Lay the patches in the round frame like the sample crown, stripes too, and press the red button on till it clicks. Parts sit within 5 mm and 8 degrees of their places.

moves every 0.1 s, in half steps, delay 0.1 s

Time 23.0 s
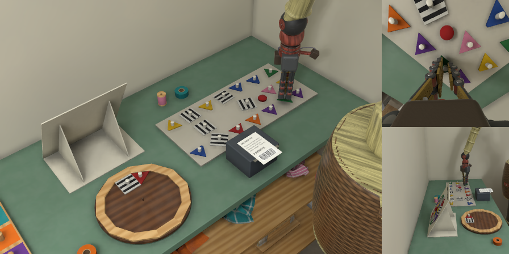C543 R565749565500600500509500600011e582587518

R451456461500496500500
R425466443499494498500
R405480428499490498500
R395490422498490501500
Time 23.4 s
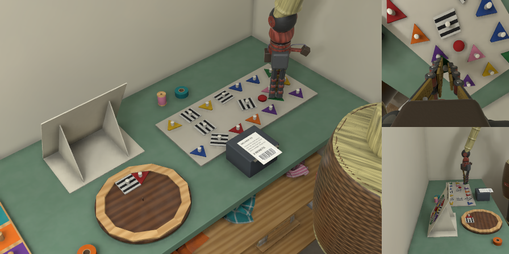C543 R551742554501600501505499600011e573581509

R393496416499490502500
R393496416499490502500
R391496417499488502500
R392496419499490502500
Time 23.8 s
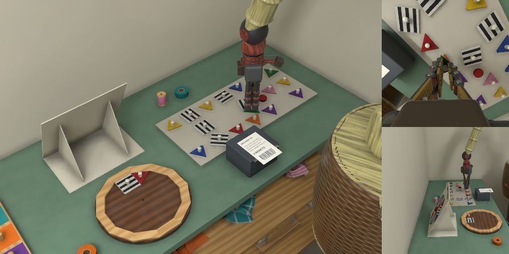C543 R528742537501600501497499600011e559580499

R390496419499490502500
R390498419499490502500
R389498417499488502500
R392498419499488502500
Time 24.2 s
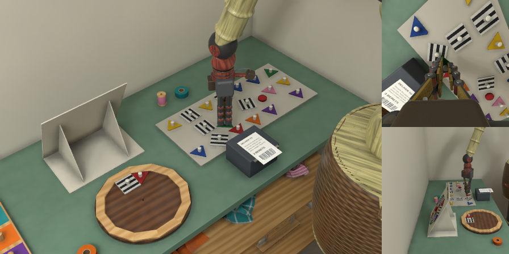C543 R502742518501600501488499599011e545581488

R392496419499490502500
R392496419499490502500
R390496421499490502500
R390498421497490503500
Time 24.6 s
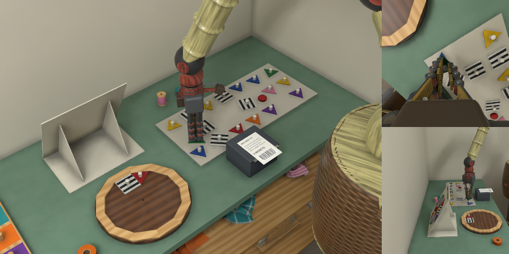C543 R482742503501600501482499598011e533585476

R392498421497490503500
R390496421499490502500
R390496421499488502500
R390498421499488502500
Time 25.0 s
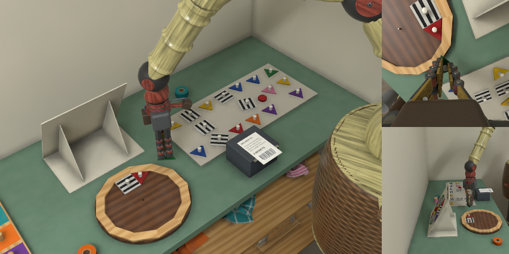C543 R456742484501600501473500596011e522591465

R392506421499490502500
R395512422499490502500
R403516428499490502500
R415516437499492502500
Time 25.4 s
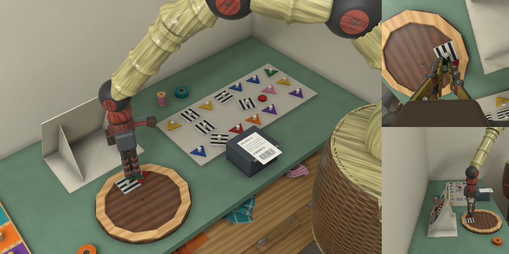C543 R436744470501600501467500594011e512603456

R441512456499494502500
R467506476
R490500492
hold
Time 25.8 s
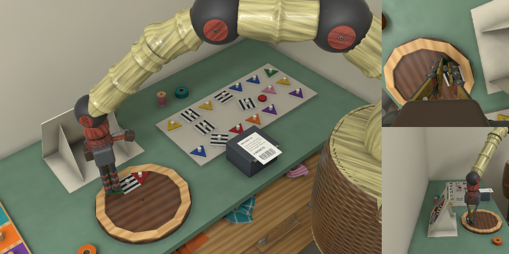C543 R427747463501600500465500594011e508610452

hold
hold
hold
R503498503
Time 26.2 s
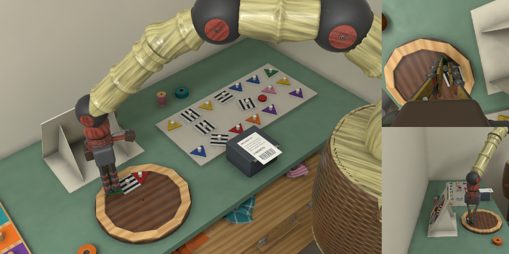C543 R427747463500600500465500594011e508610452

R505498505
hold
hold
hold
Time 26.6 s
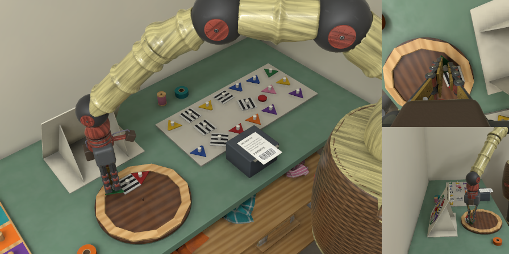C543 R428747464500600500465500594011e508610452

hold
R502506499
R504514499
R504520501500498500500
R501516502
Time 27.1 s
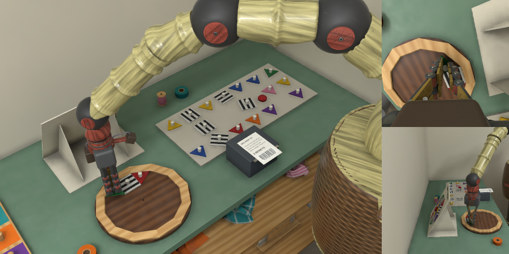C543 R428751464501600500464500593011e507612453

R500508506501500502500
R499502511501500502513
R501498510
hold
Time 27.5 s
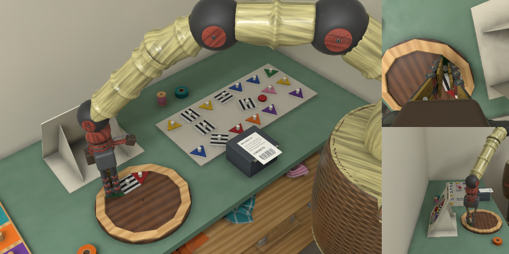C543 R427752466500600500464500593011e507614453

hold
hold
hold
hold
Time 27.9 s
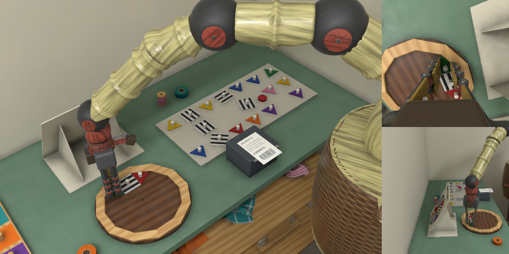C543 R427752466500600500464500593024e507614453

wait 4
R504494499
hold
hold
hold
R502486501
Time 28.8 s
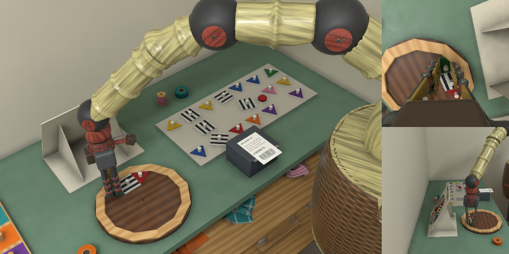C543 R427752465500600500464500593024e507614453

R505472503
R512460507
R527456516
R550458532500502500500
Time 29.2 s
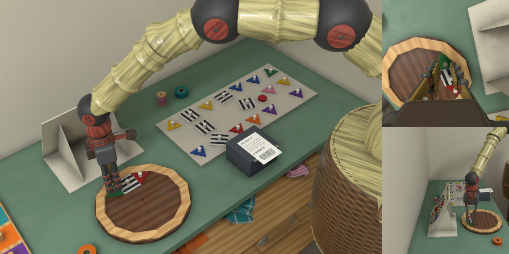C543 R429746467500600500464500593024e509607454

R575466549
R595480562
R605490570499502498500
R610498572
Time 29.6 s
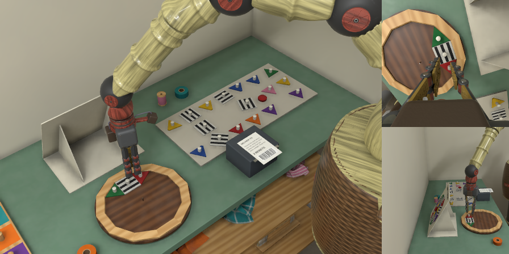C543 R447742479500600500465500594024e518595461

R608498571
R610496570500502500500
R610496570
R610498572501502498500
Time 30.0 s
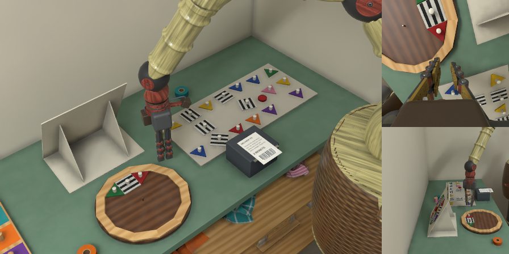C543 R472742496499600500466500594024e528587471

R608500573
R608504571
R607510569500502500500
R600514565
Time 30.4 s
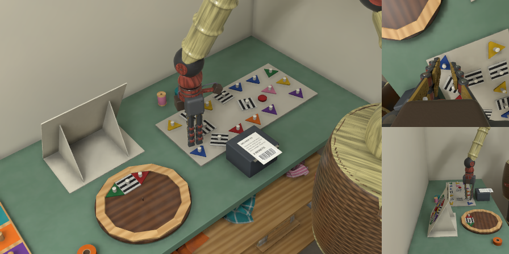C543 R492743509499600499467500595024e538584481

R588516558501502498500
R562514540
R535508524
R515500510
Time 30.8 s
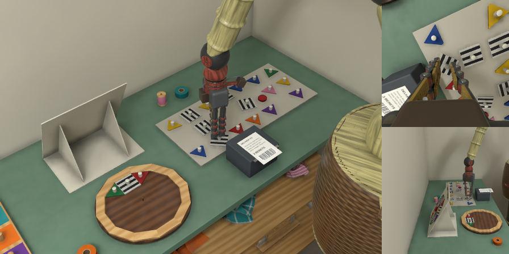C543 R505746518500600499468500595024e544584488

hold
R501496498
hold
R502498499
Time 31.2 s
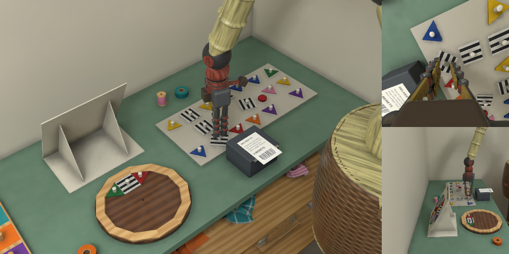C543 R506746518500600500468500595024e544584489

hold
hold
R500498500
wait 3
R502506501
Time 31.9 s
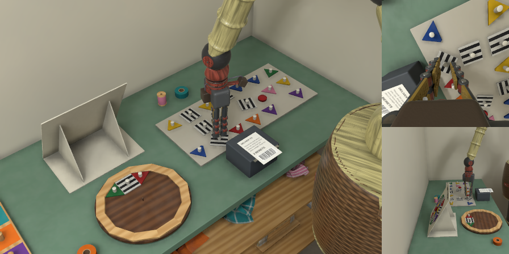C543 R505747518500600500468500595024e544585489

R502518501
R502526499
R502526499501500502483
R502518499
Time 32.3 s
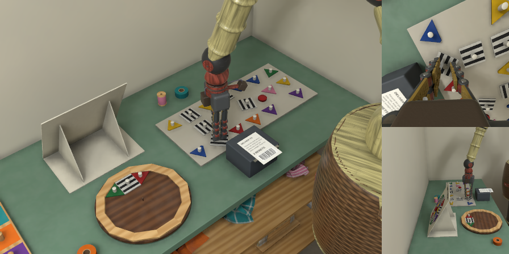C543 R505752519500600500468500595024e542589490

R504508499
R502500499500500500500
hold
hold
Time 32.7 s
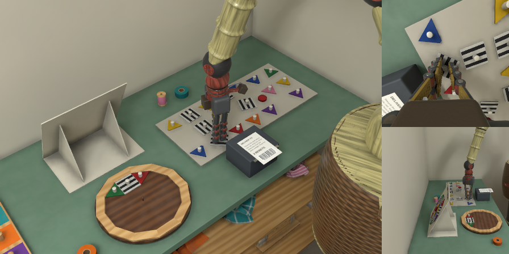C543 R505753518500600500468500595012e542590491

hold
hold
hold
R502496499500500500504
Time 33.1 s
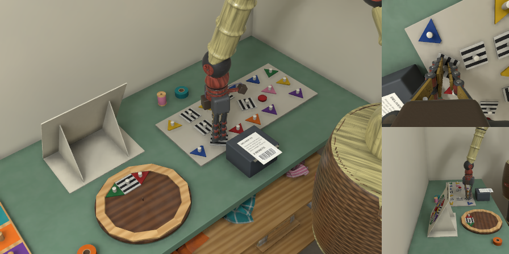C543 R505753518500600500468500595011e542590491

R502494499
R502484501
R500472500
R492460494
R478454485500498500500
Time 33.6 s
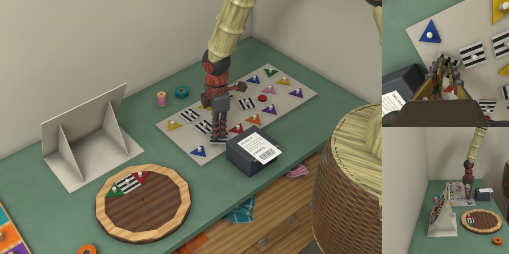C543 R505749518500600500468500595011e543586489

R447456472500494500500
R419466459500492500500
R396482444500492500500
R388492434498490501500
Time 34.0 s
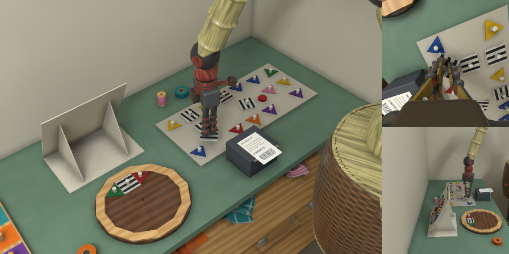C543 R492742512500600501464499593011e537584481

R387496424498488501500
R388496422499488502500
R395496416499490502500
R399496413499490502500
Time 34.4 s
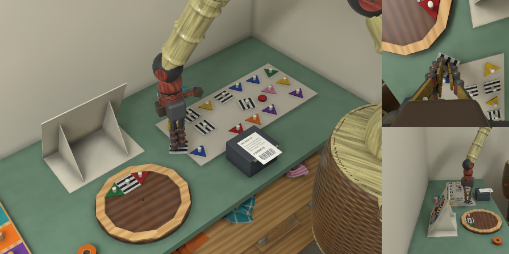C543 R465742494501600500457500590011e526590470

R401496408499490502500
R407498405499490502500
R410504400499488502500
R415510398499488502500
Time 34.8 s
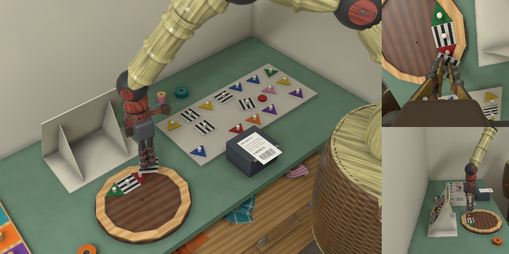C543 R447742476501600501451500587011e516597458

R427516403499490502500
R440518414499492502500
R459514438499494502500
R478506464
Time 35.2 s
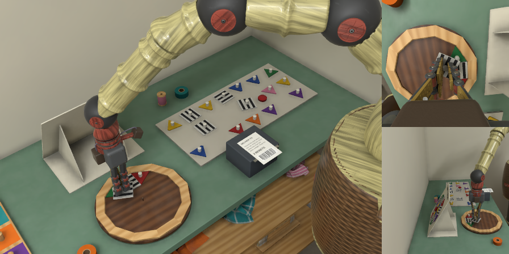C543 R432746457501600501445500583011e509607448

R493500487
hold
hold
hold
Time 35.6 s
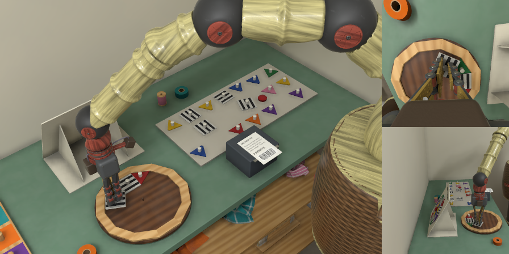C543 R430747454500600500444500583011e509608447

hold
hold
R504496499
R504494499
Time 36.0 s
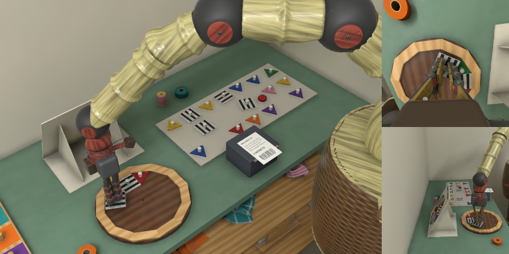C543 R430747454500600500444500583011e509608447

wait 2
R504496501
hold
R502502501
R502512501
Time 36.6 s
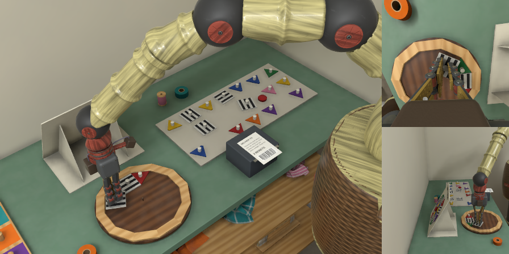C543 R430747454500600500444500583011e509608447

R502520501
R504520499
R502514499
R496504501501498502500
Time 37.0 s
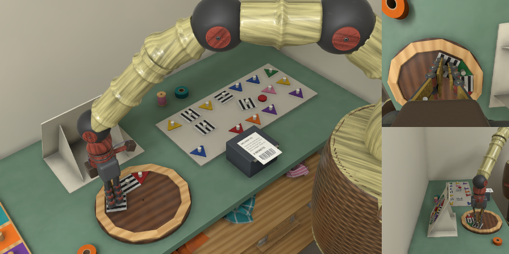C543 R430752454501600500444500583011e507611447

R497498503500498500513
R501496502500500500500
R502498501
hold
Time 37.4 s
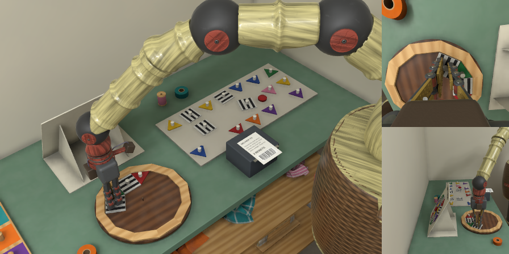C543 R429752454500600500444500583016e507612447

hold
hold
hold
hold
R504484501
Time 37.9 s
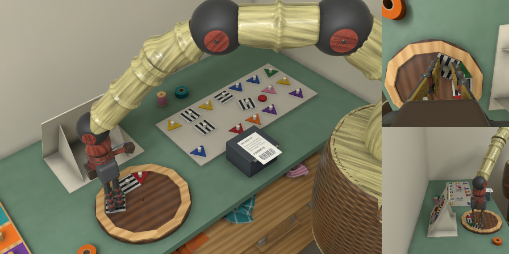C543 R429752454500600500444500583024e507612447

R505472503
R511460510
R522456521
R543456547
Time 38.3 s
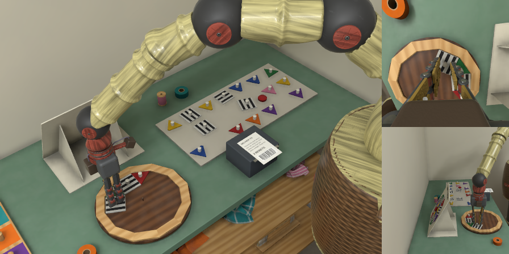C543 R430746456500600500444500583024e510606448

R564466570
R583478588500502500500
R593490595
R598496598
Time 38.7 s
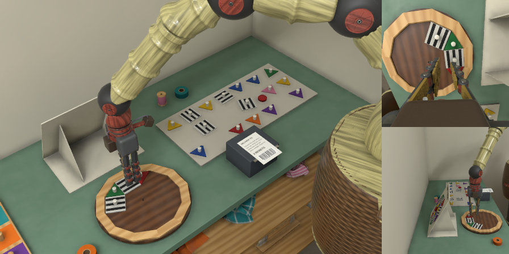C543 R446742473499600500444500583024e517595458

R598498598499502498500
R600498596
R603496593
R606496590502502499500
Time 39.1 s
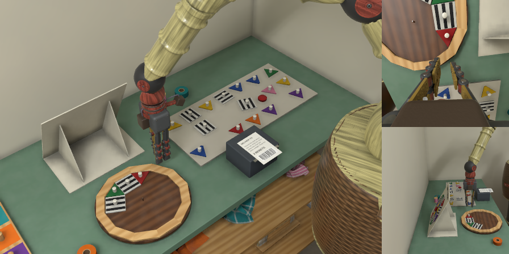C543 R467742493500600499445500584024e527589470

R606496590
R608498587
R608498587
R609498585501502498500
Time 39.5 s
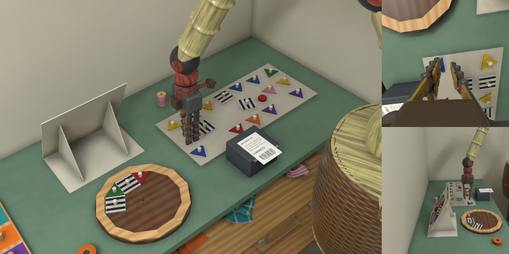C543 R489742512499600499446500584024e538584482

R611496583
R614496580
R614498580
R615498577502502499500
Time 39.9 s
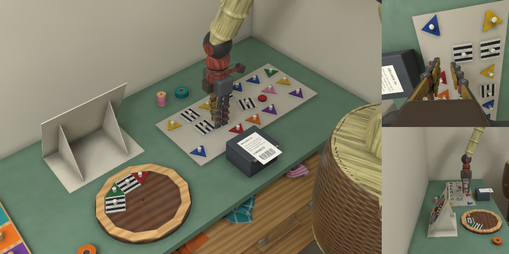C543 R512742529499600500447500585024e551582493

R617500575
R619504574501502498500
R618512570
R609516562501502498500
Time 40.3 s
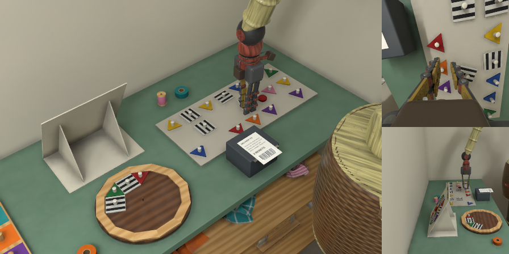C543 R536743544499600499448500585024e565582504

R595516554
R565512537
R539508521
R516502506
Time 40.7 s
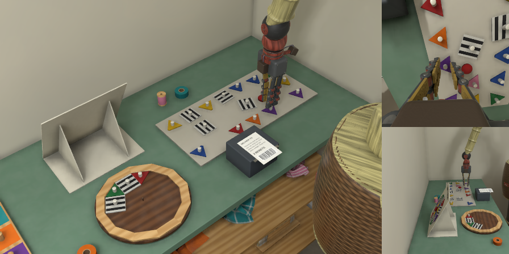C543 R551747553499600499448500586024e573584511

hold
hold
hold
hold
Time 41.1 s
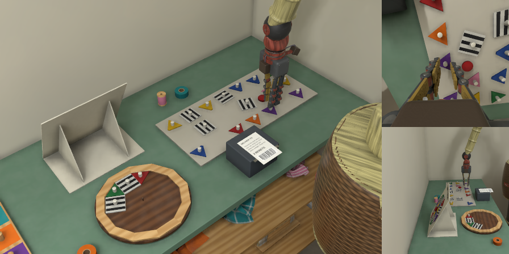C543 R552747553500600500448500586024e573584511

hold
R499498496
hold
hold
hold
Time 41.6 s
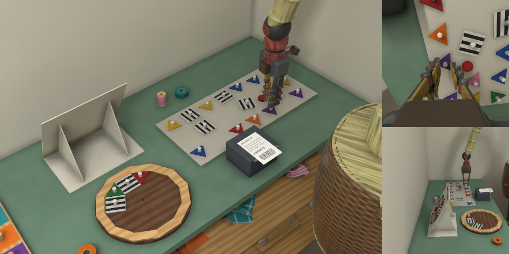C543 R552747553500600500448500586024e573584511

R499506498
R499516498
R499524498
R499524498500500500483
R501518498
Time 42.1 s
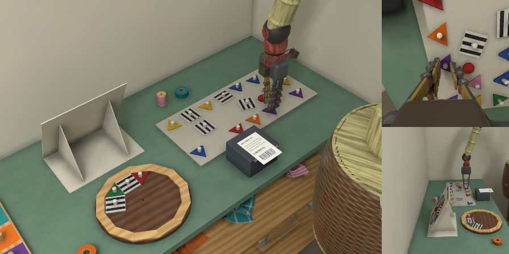C543 R551751553500600500448500586024e572588513

R501508496
hold
hold
hold
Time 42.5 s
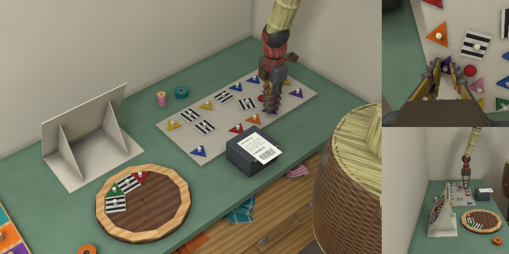C543 R551753553500600500448500586012e572589513

hold
hold
hold
R501484498502500499504
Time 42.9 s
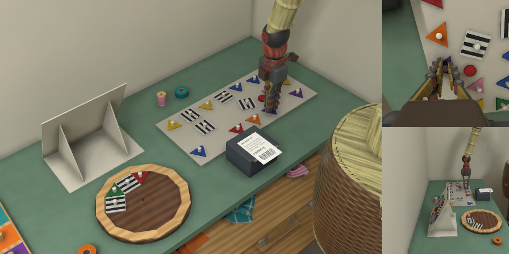C543 R551753553500600500448500586011e572589513

R499472496
R490458492500502500500
R476454481
R447456464500504500500
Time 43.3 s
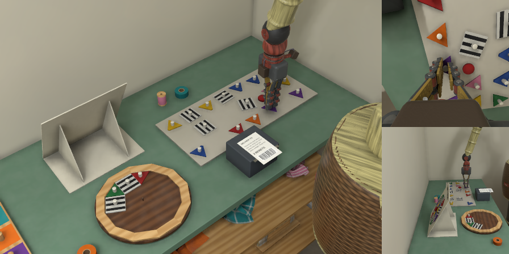C543 R550748552500600500449500586011e571584509

R421466444500508500500
R399480429500512500500
R388490420498512501500
R387496416499512502500
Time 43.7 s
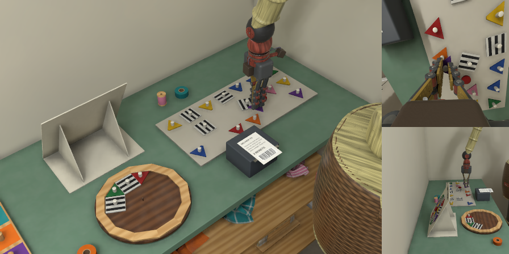C543 R532742540501600501455500589011e560580499

R387496416499512502500
R390498411499512502500
R390498411499512502500
R393498408499512502500
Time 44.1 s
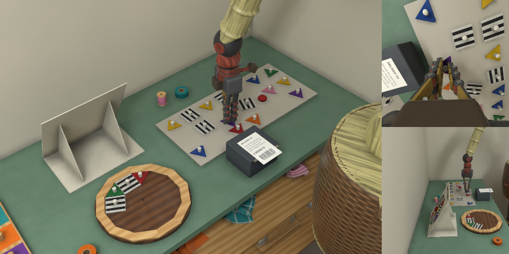C543 R509742523501600501462499593011e546582487

R393496408499512502500
R396496405499512502500
R396498405497512503500
R398498403497512503500
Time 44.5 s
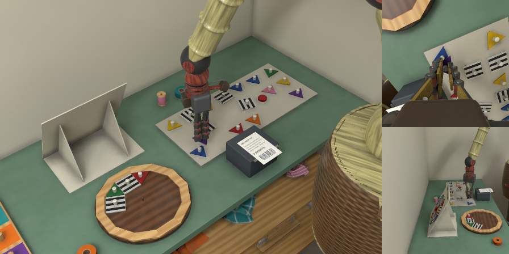C543 R483742501501600501471499596011e534584475

R400498402499512502500
R403498399499512502500
R403496399499512502500
R407498396498512501500
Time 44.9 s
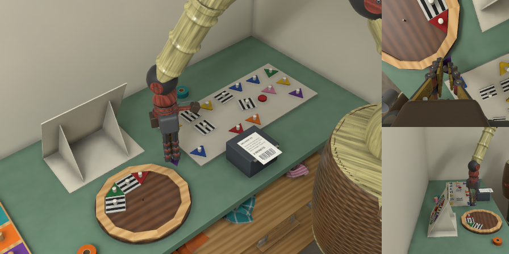C543 R462742479501600501480499598011e524589461

R407498396498512501500
R410504393499512502500
R412510395497512503500
R422516401497512503500
